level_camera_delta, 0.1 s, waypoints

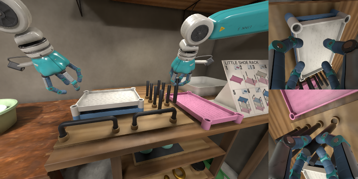R 204 109 413, 10 88 47, -80 35 -48, 15, tips 0 -13 123, 15 0 123, 0 15 123, -14 0 123. L -238 99 325, 9 87 49, -85 -18 49, 50, tips 0 32 123, 32 0 123, 0 -32 123, -32 0 123. Base. Head -21 20. Camera 279, 0 34 94, 100 0 0

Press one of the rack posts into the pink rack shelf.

R504499498499500500485t500509496i486500493m500486493r512500494 L501500501500501500501t500501500i501500500m500499500r499500500 B500500500 E500500
